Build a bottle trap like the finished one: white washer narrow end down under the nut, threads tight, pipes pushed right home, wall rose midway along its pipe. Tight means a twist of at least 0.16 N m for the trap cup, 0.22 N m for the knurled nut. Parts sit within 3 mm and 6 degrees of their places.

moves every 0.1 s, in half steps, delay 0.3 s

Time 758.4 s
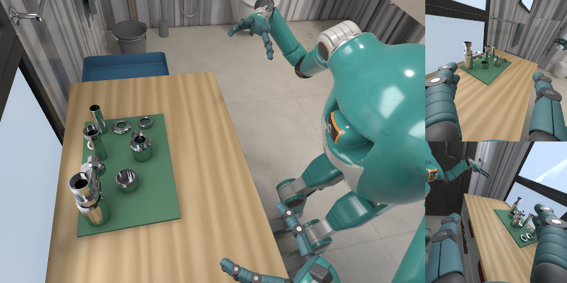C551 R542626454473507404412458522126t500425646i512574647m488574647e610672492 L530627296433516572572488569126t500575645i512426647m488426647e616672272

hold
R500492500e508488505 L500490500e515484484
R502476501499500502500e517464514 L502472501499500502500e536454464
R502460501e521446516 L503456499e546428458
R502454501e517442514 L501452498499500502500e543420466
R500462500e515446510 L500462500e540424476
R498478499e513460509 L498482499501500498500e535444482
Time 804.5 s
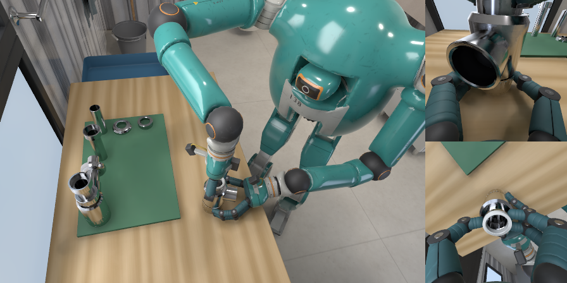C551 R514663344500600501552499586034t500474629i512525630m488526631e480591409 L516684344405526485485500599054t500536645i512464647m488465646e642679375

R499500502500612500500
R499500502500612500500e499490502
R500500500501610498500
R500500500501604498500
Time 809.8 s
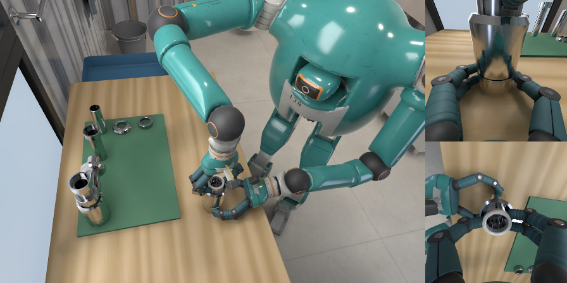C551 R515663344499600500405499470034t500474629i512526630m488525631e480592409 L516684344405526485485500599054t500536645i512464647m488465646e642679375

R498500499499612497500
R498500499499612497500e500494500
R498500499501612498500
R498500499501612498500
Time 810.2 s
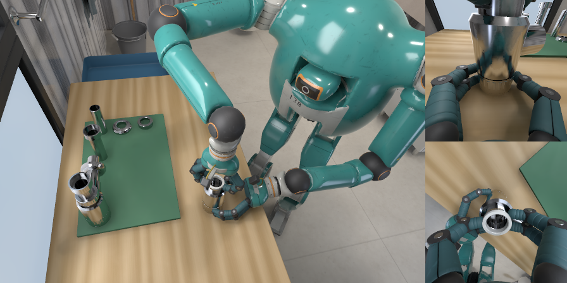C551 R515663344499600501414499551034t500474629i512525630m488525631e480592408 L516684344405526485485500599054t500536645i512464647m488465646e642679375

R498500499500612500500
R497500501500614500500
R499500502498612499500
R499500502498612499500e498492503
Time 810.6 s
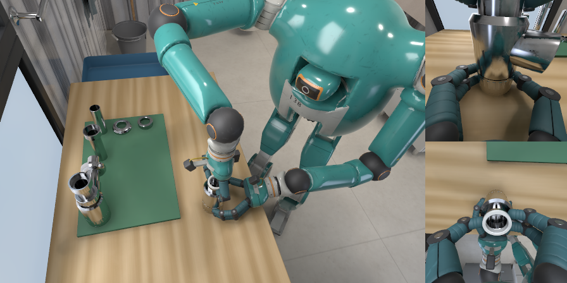C551 R515663344500600501491499600034t500474629i512525630m488525631e480591408 L516684344405526485485500599054t500536645i512464647m488465646e642679375

R500500500501612498500
R500500500501612498500
R499500502500612500500
R499500502500612500500
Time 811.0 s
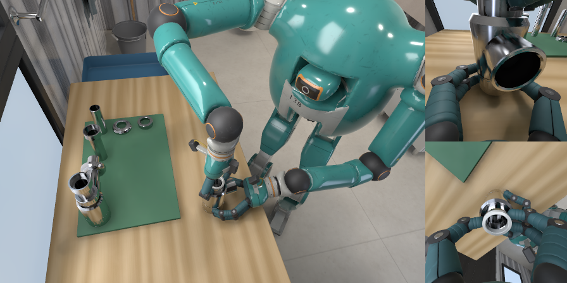C551 R514663344500600500560500580034t500474629i512525630m488525631e480591408 L516684344405526485485500599054t500536645i512464646m488465646e642679375

R499500502498612499500e501488503
R499500502498612499500
R500500500501604498500
R500500500501566498500
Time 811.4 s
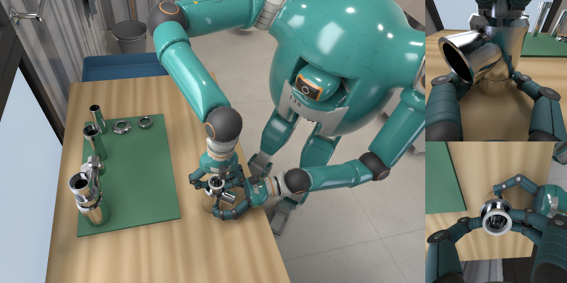C551 R514663344500600500600500508034t500474629i512526630m488525631e480590408 L516684344405526485485500599054t500536645i512464646m488465646e642680375

R500500500500524500500
hold
hold
Rt500516492i500485495m500485494
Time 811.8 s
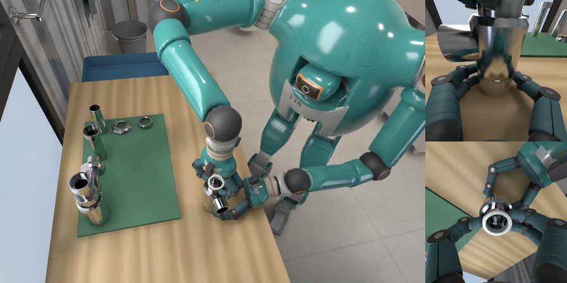C551 R514664344501600500581499442034t500474629i512526630m488525631e480589409 L516684344405526485485500599054t500536645i512464646m488465646e642679375

R502500501500498500500t500506497i500495498m500495498
R502500501500496500500t500499500i500501500m500501500
R500500500500490500500t500498500i500502500m500502500
R500500500500452500500t500497500i500503500m500503500
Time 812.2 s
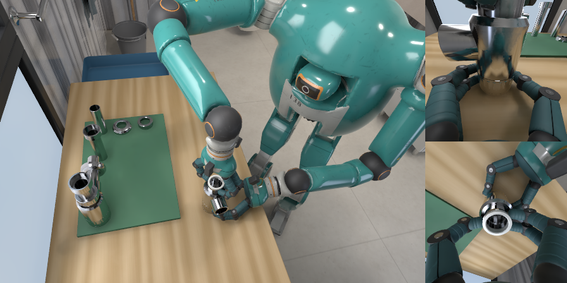C551 R514664344501600500580499441034t500474629i512526630m488525631e480588409 L516684344405526485485500599054t500536645i512464646m488465646e642679375

R500500500499412502500t500496500i500504500m500504500
R500500500499394502500t500494500i500505501m500505500
R500500500499390502500t500496500i500503500
R499500497499388502500
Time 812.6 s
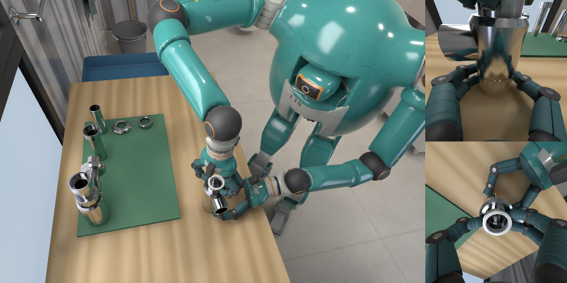C551 R514663344501600500589499455039t500472629i512528631m488528631e480589409 L516684344405526485484500599054t500536645i512464646m488465646e642679375

R501500498501388503500e503498495
R501500498501388503500
R501498498500390500500
R500500500500388500500m500500499
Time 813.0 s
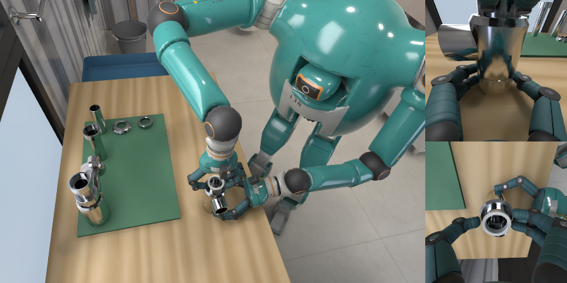C551 R514664344501600500590500544048t500467629i512532631m488532631e480590409 L516684344405526485484500599054t500536645i512464646m488465646e642679375

R500500500499388502500
R502500501499388502500
R502500501500390500500
R502500501500388500500e501498498
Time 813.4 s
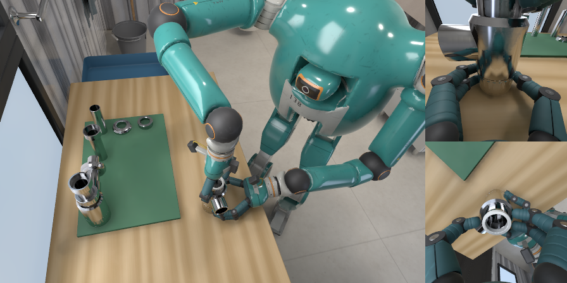C551 R514663344500600501537499593049t500467629i512532631m488532631e480591408 L516684344405526485484500599054t500536645i512464646m488465646e642679375

R500500500499388502500
R500500500499390502500
R502500501499388502500
R502500501499390502500
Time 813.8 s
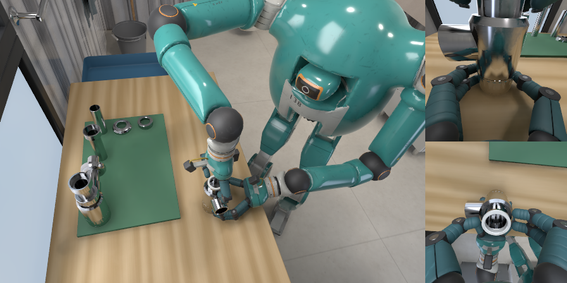C551 R515663344500600501455499590049t500467629i512532631m488532630e480592408 L516684344405526485484500599054t500536645i512464646m488465646e642679375

R502500501500390500500
R500500500500388500500e500498500
R500500500499388502500t500504500i500496500m500495500
R499498502499390502500t500505500i500495500
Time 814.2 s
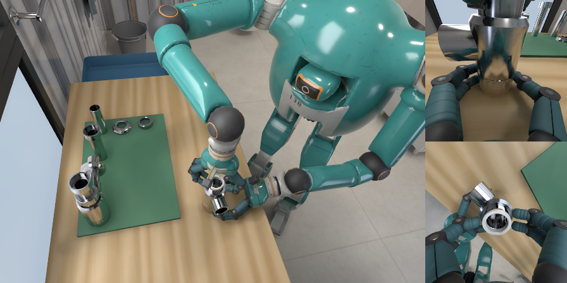C551 R515663344499600500404499527049t500467629i512532631m488532630e480592409 L516684344405526485484500599054t500536645i512464646m488465646e642679375

R499500502500398500500t500504500i500495500
R500500500500436500500t500506500i500495500m500495500
R500500500500482500500i500495500m500495500
R502500501500510500500t500499500i500499500
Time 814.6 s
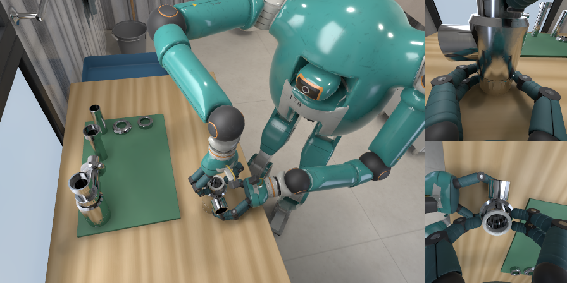C551 R515663344499600500416499446043t500469629i512529631m488529630e479592409 L516684344405526485484500599054t500536645i512464646m488465646e642679375

R500500500500526500500t500506497i500493497m500495498
R500502500500556500500t500515493i500487494m500488495
R500502500500588500500t500522489i500482492m500483492e502494497
R500500500501602498500
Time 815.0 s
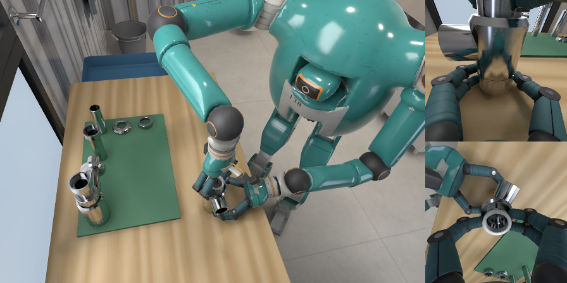C551 R515663344500600499431499428037t500472630i512526631m488526631e479593409 L516684344405526485484500599054t500536645i512464646m488465646e642679375

R501500498501604498500t500522489i500481491m500482492
R501500498500602500500
R501500498500602500500
R500500500501604498500
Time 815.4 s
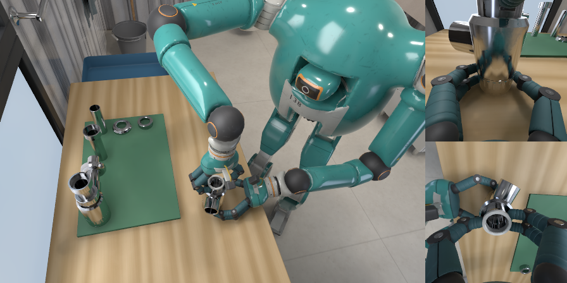C551 R515663344499600500403499477035t500474629i512525630m488525630e480592409 L516684344405526485485500599054t500536645i512464646m488465646e642679375

R500500500501604498500e501492498
R500500500500606500500
R498500499500606500500
R498500499501604498500
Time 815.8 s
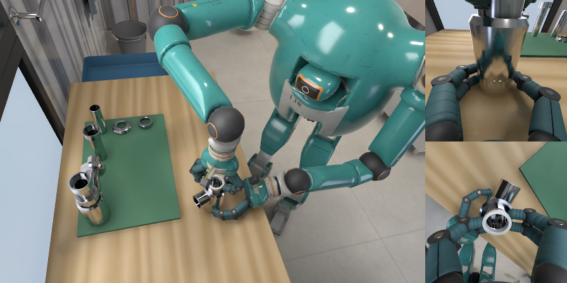C551 R515663344500600500420499559035t500474629i512526630m488525630e480592408 L516684344405526485485500599054t500536645i512464646m488465646e642679375

R498500499501602498500
R500500500501604498500
R499500502500604500500e500492500
R499500502500604500500
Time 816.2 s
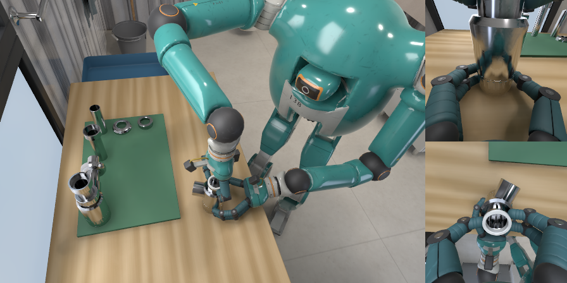C551 R515663344500600501476499597035t500474629i512526631m488525630e480591408 L516684344405526485485500599054t500536645i512464646m488465646e642679375

R499500502501600498500
R498500499501580498500
R500500500500558500500 L500500500500500500500
R500500500500550500500
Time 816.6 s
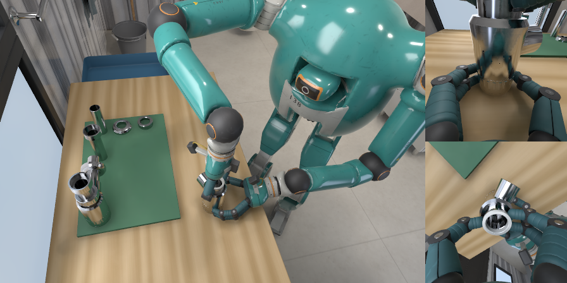C551 R514664344500600501559500581035t500474629i512526631m488525630e480591408 L516684344405526485485500599054t500536645i512464647m488465646e642680375

R500500500498544499500
R498500499498528499500
R498500499500512500500 L500500500
Lt500463487i500532489m500531491
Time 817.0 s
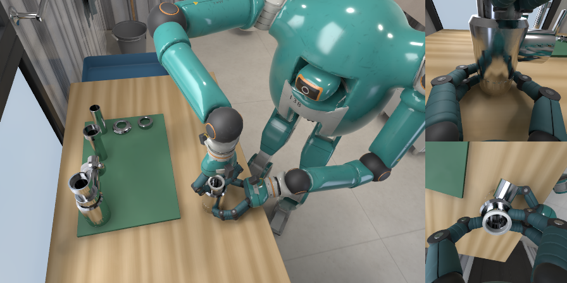C551 R514664344500600501586500551035t500474630i512525631m488526631e480590408 L516684344404526486485500599054t500535645i512464647m488464646e643679375

hold
Rt500517491i500487494m500485493
Rt500506497i500495498m500494498
Rt500499500i500501500m500501500
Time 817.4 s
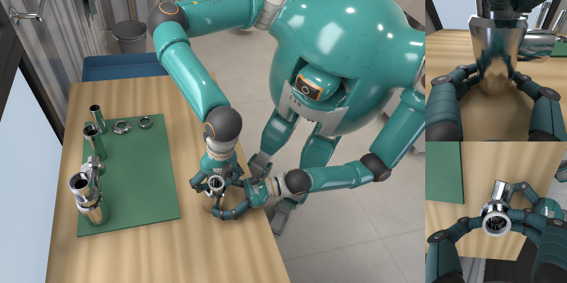C551 R514664344500600500592500540034t500474630i512524630m488526631e480590409 L516684344404526486486499599054t500535645i512464647m488464646e643679374

Rt500498500i500502500m500502500
R501500498t500496500i500504500m500503500
Rt500496500i500504500m500503500
Rt500495500i500506500m500504500
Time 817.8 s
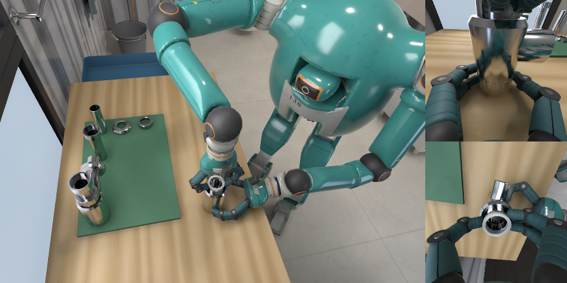C551 R514664344500600500592500540037t500472630i512525631m488528631e480590409 L516684344404526486485499599054t500535645i512464646m488464646e642679375

Rt500497500
Ri500503500
Ri500501500
hold
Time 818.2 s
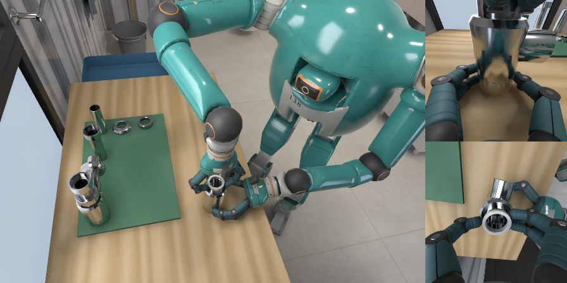C551 R514664344500600500592500540046t500468630i512531631m488531631e480590409 L516684344405526485485500599054t500536645i512464646m488465646e642680375

hold
R500498500
R500488500
R500474500
R500462500
R500456500
